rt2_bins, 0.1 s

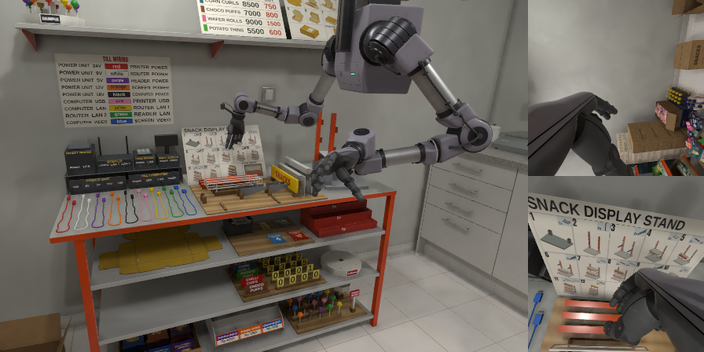R 482 -468 203, 31 48 -82, -8 -84 -53, 23, tips 15 28 125, 22 66 125, 5 66 125, -11 40 66, -27 38 59. L 235 435 275, 5 86 -51, -98 -6 -21, 96, tips 15 12 123, 26 -105 124, 5 -106 125, -16 -106 122, -40 -102 103. Base. Camera 515 1192 555, -12 -95 -29, -99 12 2

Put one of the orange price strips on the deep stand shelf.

0 129 125 117 117 133 133 194 128 128 128 128 128 128 128 128 128 128 128 128 128 128 128 128 128 128 128 128 128 0 128 128 128 128 128 128 128 128 128 128 128 128 128 128 128 128 128 128
